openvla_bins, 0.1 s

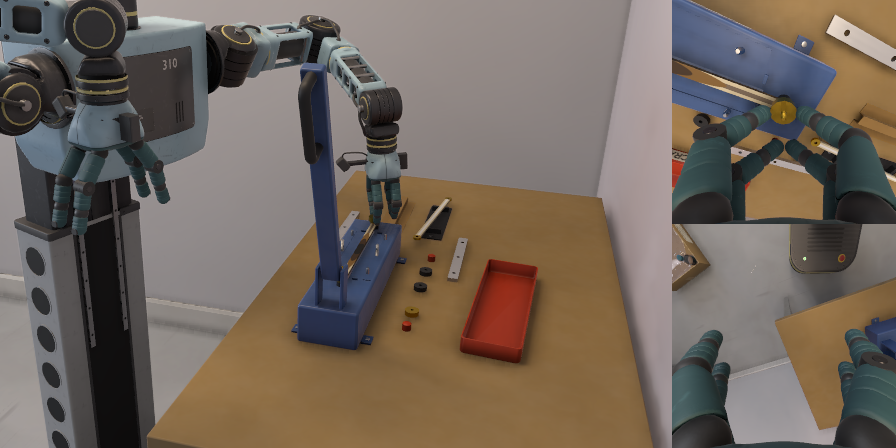R -279 -24 915, -3 92 38, 57 -30 77, 112, tips 19 -66 131, 19 66 131, -19 66 131, -19 -66 131. L 97 -22 1473, 6 92 39, -12 -38 92, 22, tips 18 19 131, 19 -20 131, -19 -8 128, -19 9 128. Base. Camera 640, 3 -92 -38

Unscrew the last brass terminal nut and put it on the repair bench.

128 128 128 128 128 128 255 128 128 128 128 128 128 128 128 128 128 128 128 127 129 126 127 167 144 72 128 130 128 128 126 128 128 124 129 128 131 129 128 128 128
